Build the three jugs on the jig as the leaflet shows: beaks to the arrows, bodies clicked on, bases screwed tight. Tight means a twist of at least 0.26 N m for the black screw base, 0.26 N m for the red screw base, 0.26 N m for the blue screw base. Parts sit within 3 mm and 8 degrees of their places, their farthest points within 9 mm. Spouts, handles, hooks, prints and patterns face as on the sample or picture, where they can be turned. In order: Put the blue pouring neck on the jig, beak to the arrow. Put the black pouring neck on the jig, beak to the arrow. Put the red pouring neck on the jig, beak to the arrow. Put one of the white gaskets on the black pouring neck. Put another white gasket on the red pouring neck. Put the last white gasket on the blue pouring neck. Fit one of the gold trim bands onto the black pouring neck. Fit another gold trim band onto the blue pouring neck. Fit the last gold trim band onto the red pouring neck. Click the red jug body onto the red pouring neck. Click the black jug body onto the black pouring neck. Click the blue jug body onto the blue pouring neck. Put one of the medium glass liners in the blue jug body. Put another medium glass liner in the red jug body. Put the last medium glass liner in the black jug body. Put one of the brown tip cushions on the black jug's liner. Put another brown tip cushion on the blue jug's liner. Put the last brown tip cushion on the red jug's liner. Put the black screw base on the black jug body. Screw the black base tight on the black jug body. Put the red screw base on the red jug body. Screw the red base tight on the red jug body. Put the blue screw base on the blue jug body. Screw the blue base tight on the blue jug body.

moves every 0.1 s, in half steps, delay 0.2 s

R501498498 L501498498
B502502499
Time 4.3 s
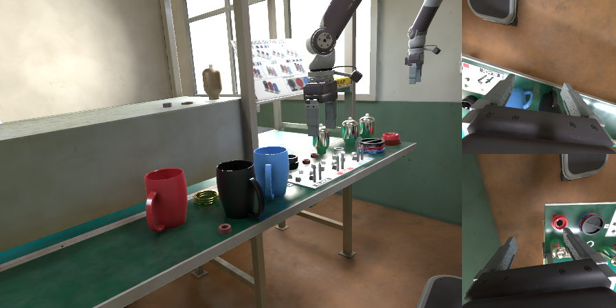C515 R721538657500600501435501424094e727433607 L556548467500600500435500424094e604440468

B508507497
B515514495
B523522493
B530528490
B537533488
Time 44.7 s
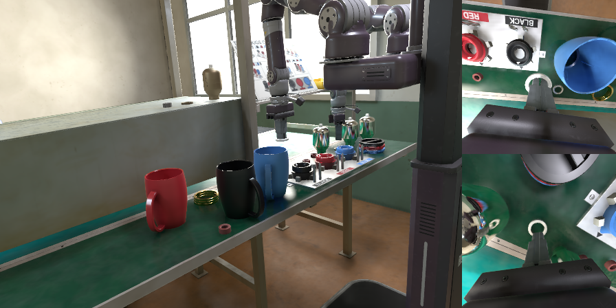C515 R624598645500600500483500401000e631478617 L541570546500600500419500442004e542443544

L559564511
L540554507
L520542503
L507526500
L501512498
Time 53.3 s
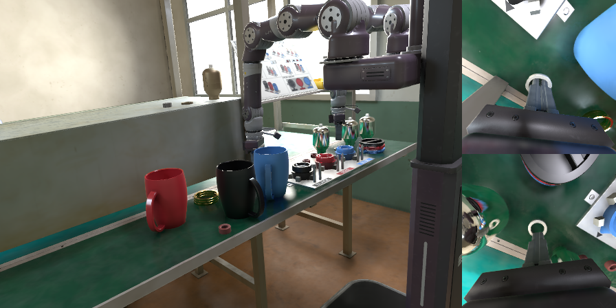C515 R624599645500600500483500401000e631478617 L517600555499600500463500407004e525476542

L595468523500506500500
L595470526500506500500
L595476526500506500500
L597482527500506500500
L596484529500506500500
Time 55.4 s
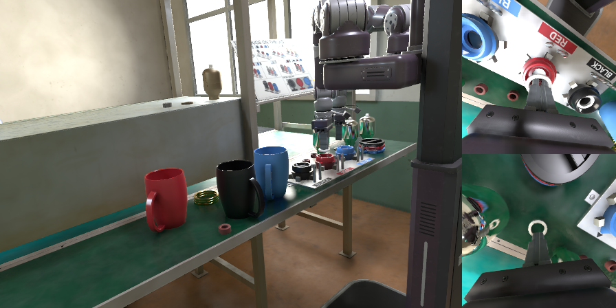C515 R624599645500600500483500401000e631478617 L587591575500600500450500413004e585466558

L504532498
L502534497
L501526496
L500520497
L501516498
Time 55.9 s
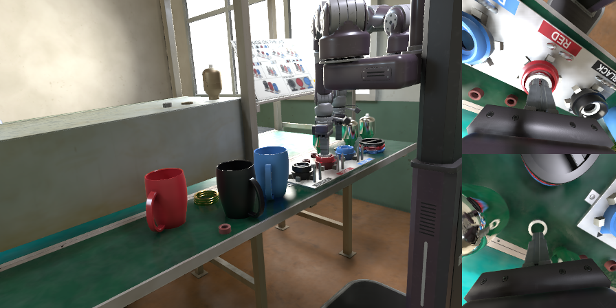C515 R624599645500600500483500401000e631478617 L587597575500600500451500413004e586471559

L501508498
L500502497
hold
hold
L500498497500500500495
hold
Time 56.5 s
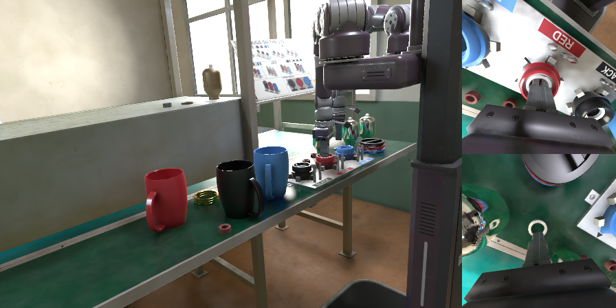C515 R624599645500600500483500401000e631478617 L588600575500600500451500413004e586475559

hold
hold
L500494497
L500478497
L497460498
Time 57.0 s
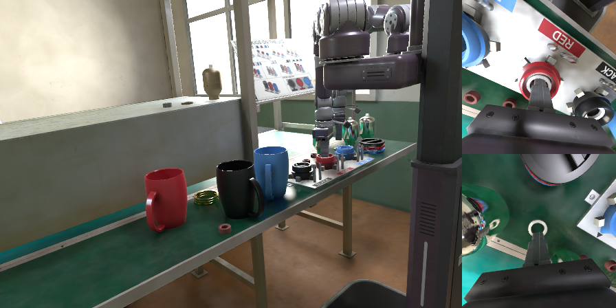C515 R624599645500600500483500401000e631478617 L587600574500600500450500413000e586475559

L480448487
L460444477
L437446468
L420448460500500500516
L414452455
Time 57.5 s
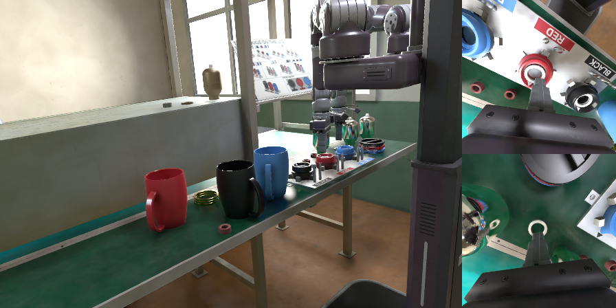C515 R624599645499600500483500401000e630478617 L581588572500600500450500413000e579461558

L414452455500500500524
L415452457
L414452458500500500507
L410454457
L410458457497500500508
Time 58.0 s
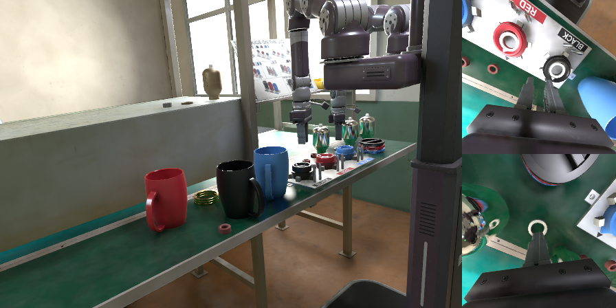C515 R624599645500600500483500401000e631478617 L561577562500600501451501413024e562450553

L405468457
L402478457499500502508
L402486457
L402494457500500500508
L401500459
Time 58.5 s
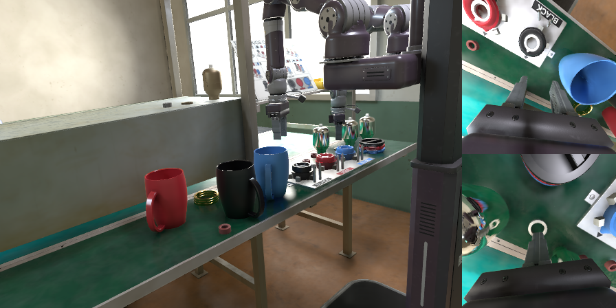C515 R624599645499600500483500401000e631478617 L536568550500600500451500413047e540441542

L400506457500500500508
L400516457
L401526456500500500508
L406536455
L409544455500500500507
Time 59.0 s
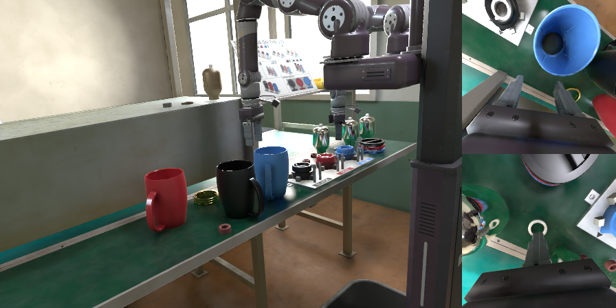C515 R624599645500600500483500401000e631478617 L508570537500600500451500413071e518446526

L411548456
L411548456499500502508
L411546456
L412546457500500503508
L426548462
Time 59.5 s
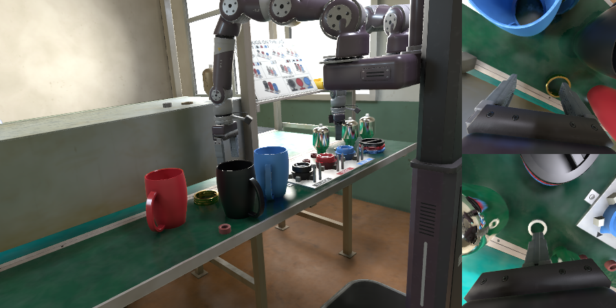C515 R624598645500600500483500401000e631478617 L486581527501600500451501413086e507458516

L442548471
L462542481
L482534491
L494518495
hold
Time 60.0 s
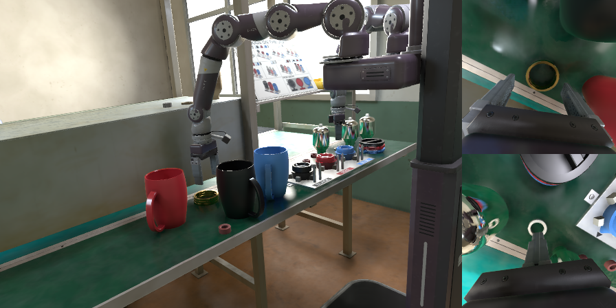C515 R623598645500600500483500401000e631478617 L468594518501600500450501413094e500477506

hold
hold
hold
R503522500
R503546502
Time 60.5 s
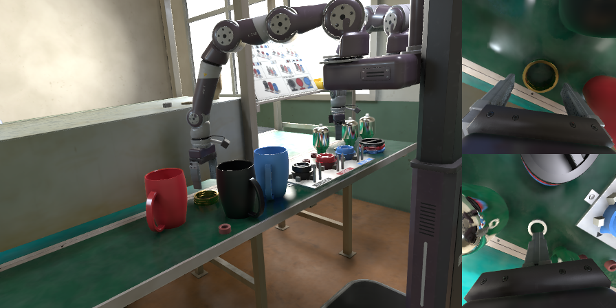C515 R624598645500600500483500401000e631478617 L468596518500600500451500413094e500478506

R504552501
R504544501501500498500
R503532500
R500522500
R500512500
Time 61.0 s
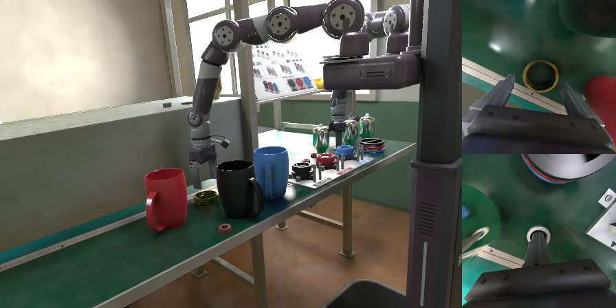C515 R624610646500600499483500401000e631488616 L468596518500600500450500413094e500478506

hold
hold
hold
R501502498500500500510
R501502498500500500507
hold
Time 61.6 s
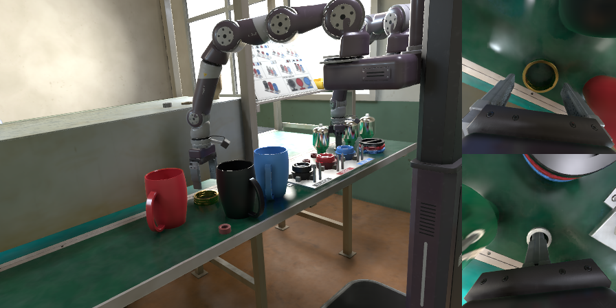C515 R624611646500600500483500401000e631492616 L467596518500600500450500413094e500478506

R503502500
hold
hold
hold
R502490497
R502476497
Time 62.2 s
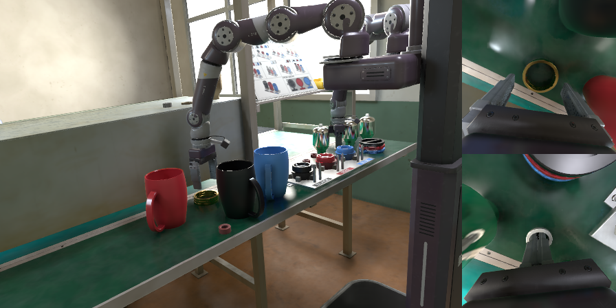C515 R624611646500600500483500401004e631491616 L467596518500600500450500413094e500478506

R500452493500502500500
R497434480500504500500
R494436455500508500500
R490448430500514500500
R486460415497518500500
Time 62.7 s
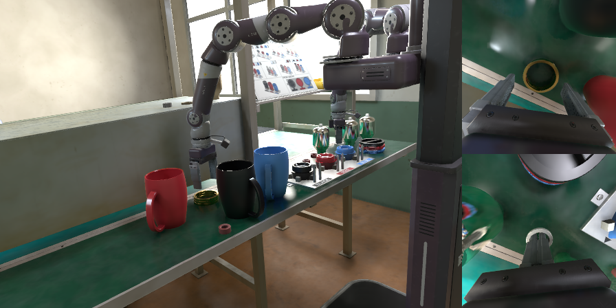C515 R624603644500600501481501402004e630481617 L468596518500600500450500413094e500478506

R485468409497520500500
R485472406498520499500
R485474406498518499500
R487474408498518499500e459472482 Le500500500
R487476413500518500500
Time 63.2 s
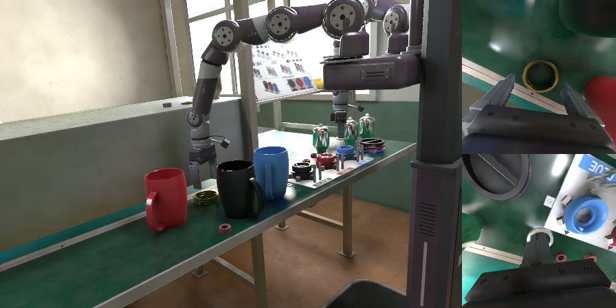C515 R620592623500600501466501406004e624466612 L467596518500600500450500413094e500478506

R487486423499516502500
R491498436499514502500
R496510459
R500518480498504499500
R500514493
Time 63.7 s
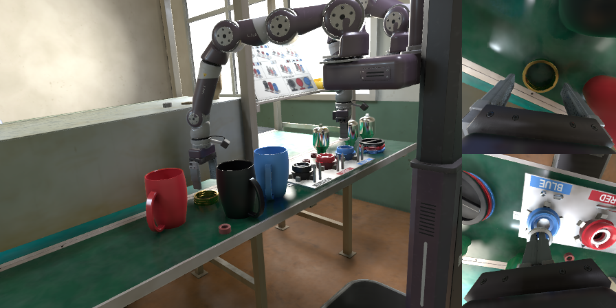C515 R616588600500600501451501413004e612462606 L467596518500600500450500413094e500478506

R501504498499500502500
hold
L503498500
hold
hold
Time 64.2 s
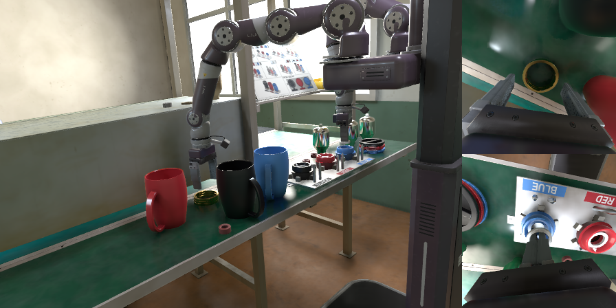C515 R615591599500600500451500413004e612464606 L467596518500600500450500413094e500478506

hold
hold
hold
hold
R503500500
hold
hold
R503498500
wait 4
R503516500
R504532501
R506534499
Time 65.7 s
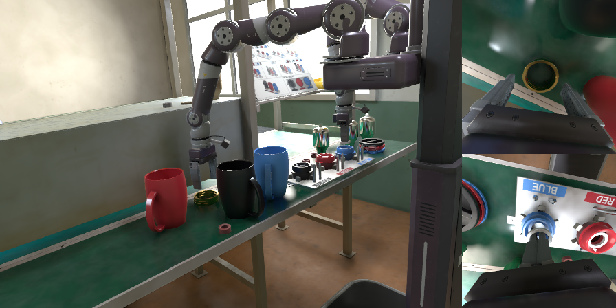C515 R616591599500600500451500413004e612464606 L467596518500600500450500413094e500478506

R503528500
R501522498
R501518498
hold
R503502500
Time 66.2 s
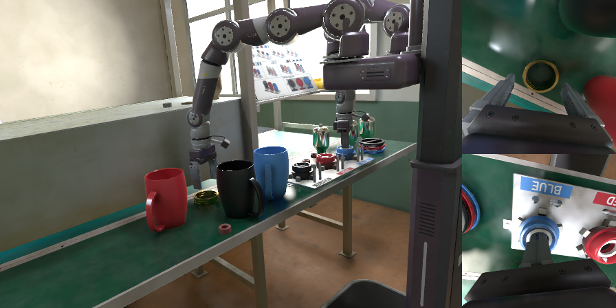C515 R616599599500600500451500413004e612473607 L468596518500600500450500413094e500478506

hold
hold
R501498498500500500495
hold
hold
hold
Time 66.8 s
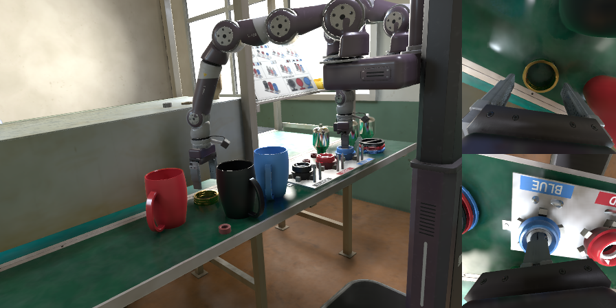C515 R616600599500600500451500413000e612474607 L468596518500600500450500413094e500478506

R503496500 L501502498
R503480500 L498516496
R500462500500502500500 L495532496
R490456500500508500500 L497538498
R480462497500516500519 L500532497
R467468498500524500500 L500526497
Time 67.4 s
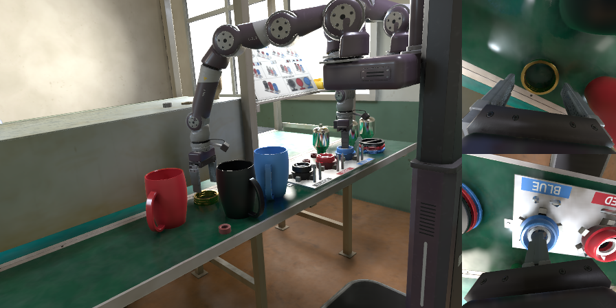C515 R616596599500600500450500413000e612470607 L467600518500600500450500413094e500482506

R458472499500530500537 L500518500
R456476499500534500500 L502508501
R453480500500536500519 L503502500499500502490
R453480500500536500500
R454480498500536500519
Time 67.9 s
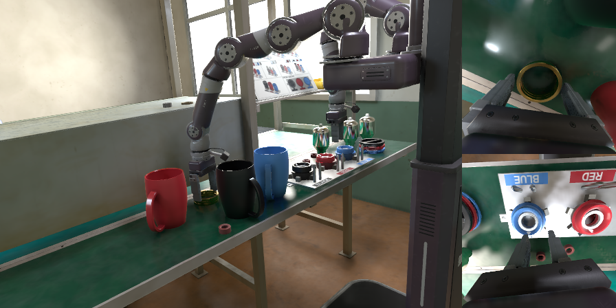C515 R605587599500600500429501430052e603460600 L466606517500600500451500413094e501490505

R456482499500534500500
R457486500499532502519
R463494500499528502500 L503496500500500500495
R470500500500522500500
R480510500500516500500
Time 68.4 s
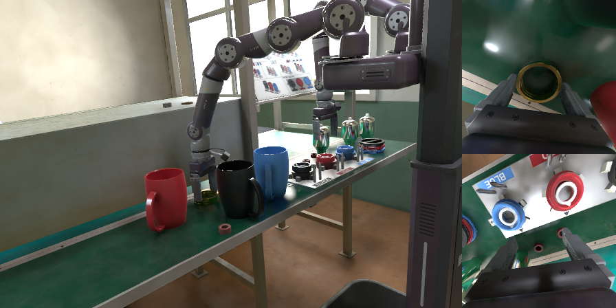C515 R592583598501600500410501456094e597456594 L466606517500600500451500413088e501489506

R489516502502508501500
R496512502502504501500
hold
hold
hold
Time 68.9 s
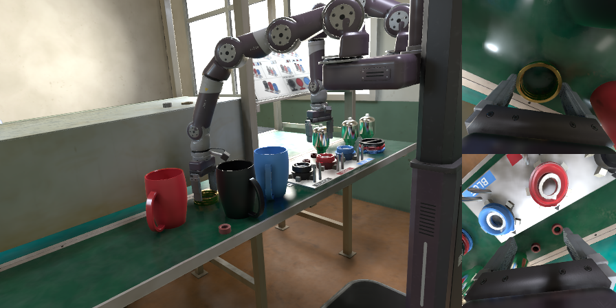C515 R588586598500600500406500466094e594459593 L466606517500600500451500413088e501489506

hold
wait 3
L503486500
L506470502
L521446508
L540428513
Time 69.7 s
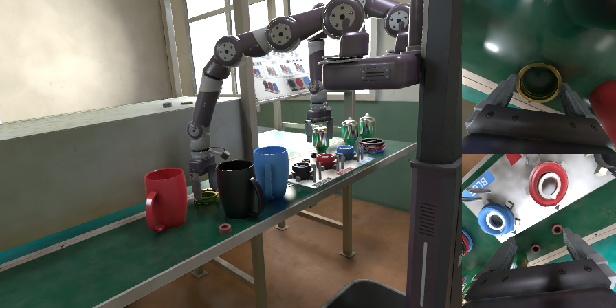C515 R588586599500600500406500466094e594459593 L466604518500600500451500413088e501486506

R503498500 L558418519
L572418524
L575418526
L578420526
L580422527
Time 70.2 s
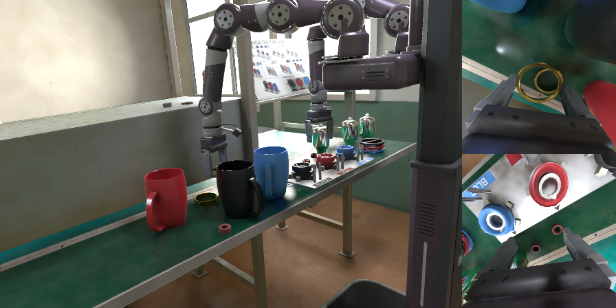C515 R588586598500600500406500466094e594459593 L479585522499600500451499413088e503466511

L584428528
L593444529
L600462533
L605480536
L607492537501500498500
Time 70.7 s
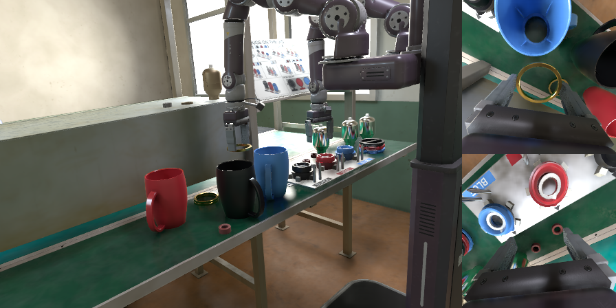C515 R588586598500600500406500466094e594459593 L502568530499600500451499413088e514444520

L608500536
L608500533
L606500535
L601498535
L586500529
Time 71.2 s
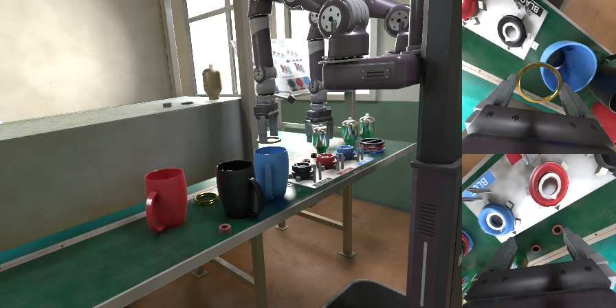C515 R588586599500600500406500466094e594459593 L532567541499600500451499413088e535440537

L569502521
L551512516
L540526513
L540552513
L544574515
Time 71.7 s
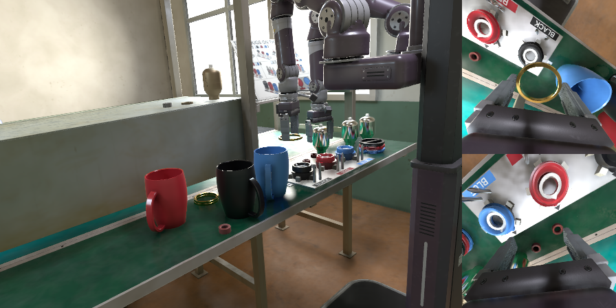C515 R588586599500600500406500466094e594459593 L549568546500600500451500413088e548441545

L540580513
L531572508
L519556504
L509538502
L503518500
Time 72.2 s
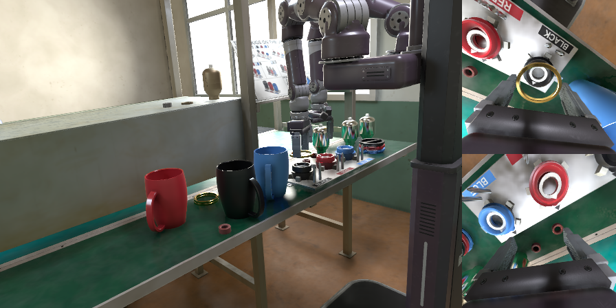C515 R588586599500600500406500466094e594459593 L558587550500600500451500413088e557459554

hold
Le500504507
hold
hold
hold
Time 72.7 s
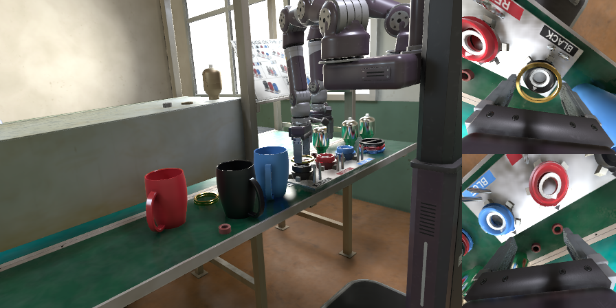C515 R588586599500600500406500466094e594459593 L559591550500600500451500413088e558464556

hold
hold
L500500497
hold
L500500497
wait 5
L498516496
L495532496
L497534498
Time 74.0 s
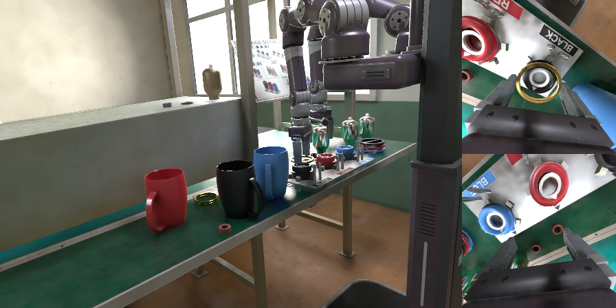C515 R588586599500600500406500466094e594459593 L559591550500600500451500413088e557465556

L500528497
L500522497
L501516498
L501508498
hold
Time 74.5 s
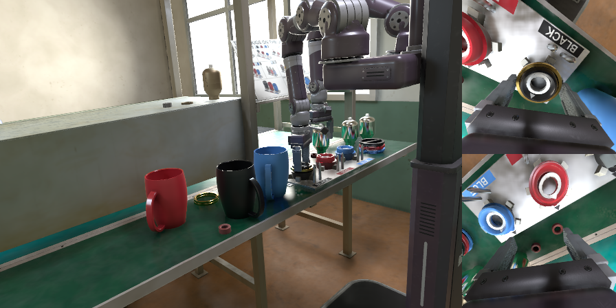C515 R588586599500600500406500466094e594459593 L558600550500600500451500413088e556474556

L500500500500500500500
hold
hold
hold
L500500497500500500510
hold
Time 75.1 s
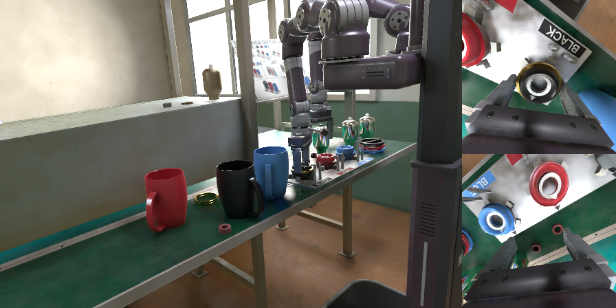C515 R588586599500600500406500466094e594459593 L558601550500600500450500413088e557474556

hold
hold
L501488498
L501472498
L498450496
L494428491
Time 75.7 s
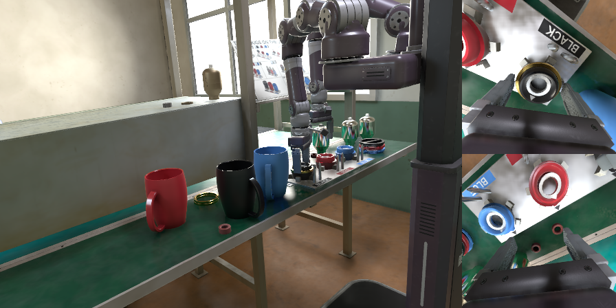C515 R588586599500600500406500466094e594459593 L558600550500600500450500413094e556473556

R489494492 L489412484500502500497
R467484480 L483404480
R452478474 L478416476500502500497
R455480474 L478442473
R458482476 L478460473497504500500
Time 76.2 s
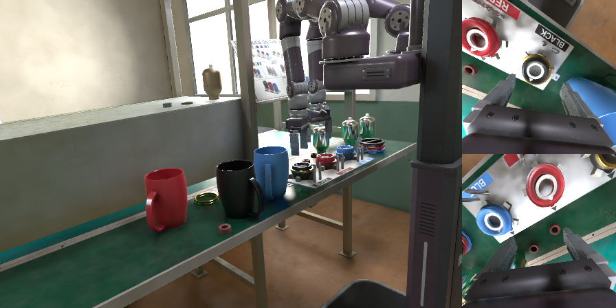C515 R585584597500600500406500466094e592458591 L556580547500600501450501414091e554454552

R457482480 L476466475
R455480476 L472470471500502500500
R438474469 L453480452500504500500
R420466457 L436488432500508500495
R410462453 L426494422500508500500
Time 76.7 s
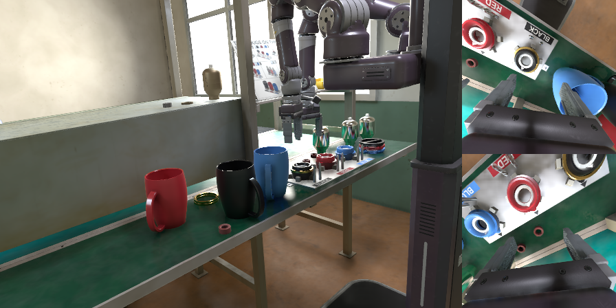C515 R573580591500600500406500466094e585454583 L549569541500600500448500415088e547442545

R413462453 L424498421499508502497
R424468458 L425498424499508502500
R438474466 L426498425499508502497
R455480476 L428498426499506502500
R474486485 L427500428499506502497
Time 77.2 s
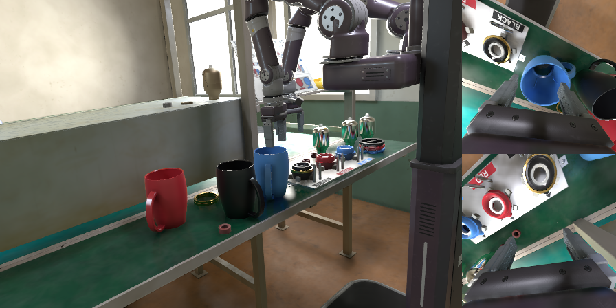C515 R549570578500600501406501466094e577450567 L527567519501600501441501419077e519440521

R489492492 L426500425499508502500
L426498425498508503500
L425498427498508503500
L425498427499508502495
L425498427499508502500
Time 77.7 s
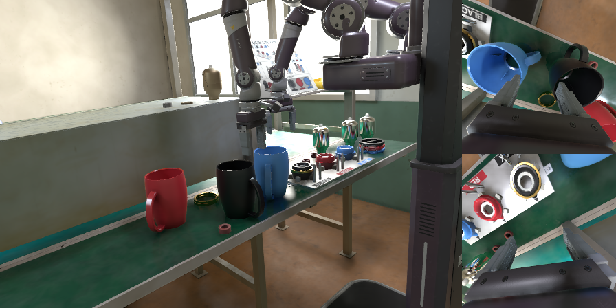C515 R543568575500600500406500466094e576450565 L509567501500600501436501423074e509440501

L430500430499506502497
L437498438500506500500
L448498449500506500500
L464498465
L480500477
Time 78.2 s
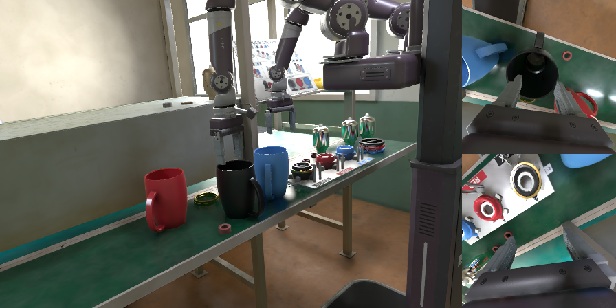C515 R543568575500600500406500466094e576450565 L490567482501600500431501428066e505442482

L491498488
hold
hold
hold
hold
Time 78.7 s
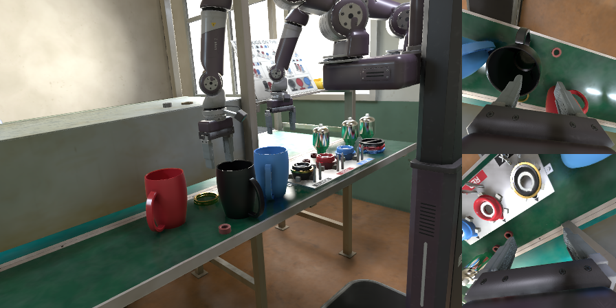C515 R544568576500600500406500466094e576450565 L484567477500600500430500429066e504443477

hold
L503498502
hold
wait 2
B500503500
B500509500
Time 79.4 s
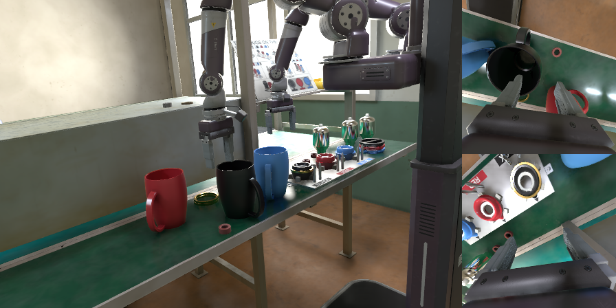C515 R543568576500600500406500466094e576450565 L484567477500600500430500429066e504443478

B501517500
L500500497 B501526500
B500534499
B500541499
B500547500
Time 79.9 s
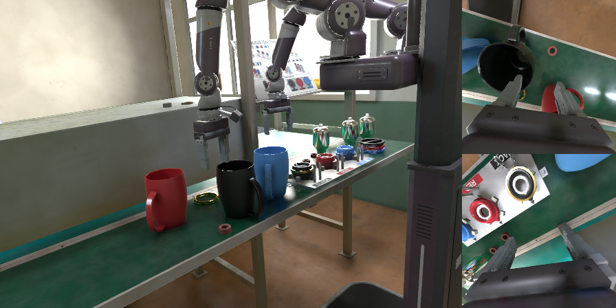C515 R539568572500600500406500466094e571450561 L479567473500600500430500429066e498443473

B500553500
B500557499
B501561499
B501563499
B501563500
